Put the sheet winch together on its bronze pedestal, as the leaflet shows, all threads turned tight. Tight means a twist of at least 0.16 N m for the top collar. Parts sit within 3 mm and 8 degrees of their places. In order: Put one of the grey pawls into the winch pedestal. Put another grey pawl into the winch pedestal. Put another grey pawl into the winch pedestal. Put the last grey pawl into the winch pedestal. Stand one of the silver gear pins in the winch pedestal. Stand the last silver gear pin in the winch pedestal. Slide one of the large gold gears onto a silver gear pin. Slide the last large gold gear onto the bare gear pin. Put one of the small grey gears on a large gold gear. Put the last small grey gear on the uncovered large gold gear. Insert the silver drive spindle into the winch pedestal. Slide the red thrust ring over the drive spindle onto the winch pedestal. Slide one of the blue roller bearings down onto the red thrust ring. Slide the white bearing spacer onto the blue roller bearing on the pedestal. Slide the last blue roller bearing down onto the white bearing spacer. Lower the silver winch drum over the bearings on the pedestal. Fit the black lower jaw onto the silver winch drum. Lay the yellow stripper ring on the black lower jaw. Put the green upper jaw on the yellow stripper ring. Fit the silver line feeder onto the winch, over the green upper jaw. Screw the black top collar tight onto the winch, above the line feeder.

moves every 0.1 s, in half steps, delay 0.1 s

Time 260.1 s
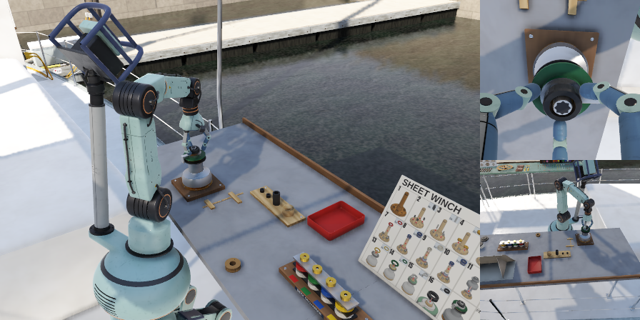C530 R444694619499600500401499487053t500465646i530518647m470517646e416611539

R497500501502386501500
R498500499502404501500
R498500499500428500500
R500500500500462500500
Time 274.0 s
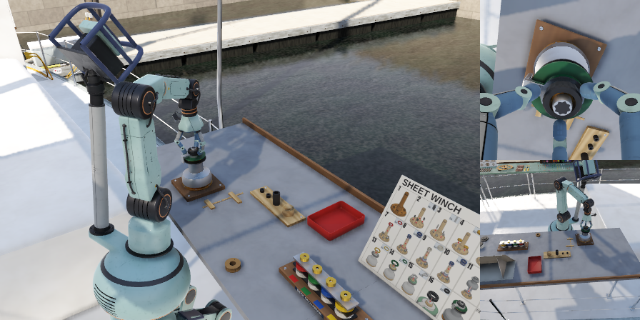C530 R443695618499600500595501531054t500465646i531518647m470517647e415611538

hold
Rt500504500i496497500m505498500
R502500501500502500500
Rt500504500i499499500m505497500
R500500500500504500500t500504500i500501500m504497500
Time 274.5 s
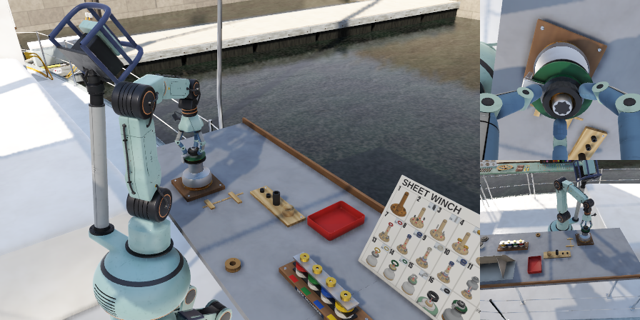C530 R443695618499600500595501532048t500468646i529516647m473516647e415611538

R499500497498508499500t500504500m504497500
R500500500498514499500t500501500i498499499m501499499
R499500502500534500500t500505498i490494497m507496497
R499500502500558500500t500510496i483490494m514492494
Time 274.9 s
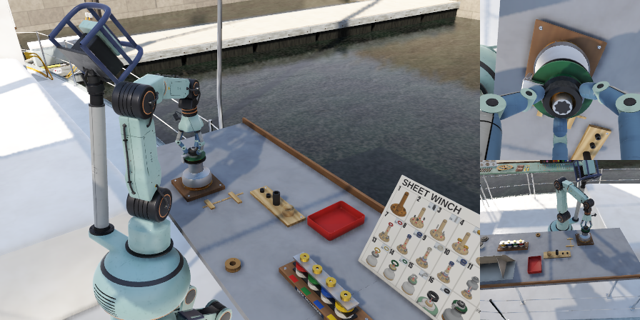C530 R443695618499600499597501526045t500471647i530517647m476514647e415611538

R499500502500584500500t500514494i480489492m518490491
R499500502500604500500m517490492
R499500502497614501500m517491492
R501498503497610501500
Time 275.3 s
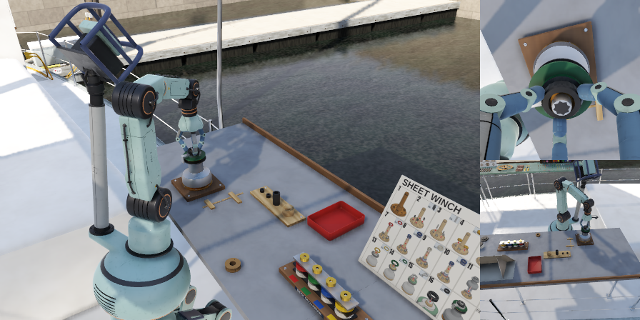C530 R443695618499600500594501466042t500471646i528515646m477513646e415611538

R503498504498600499500t500513495i482490493
R504500502500580500500
R504500502500568500500
R504498502498558499500
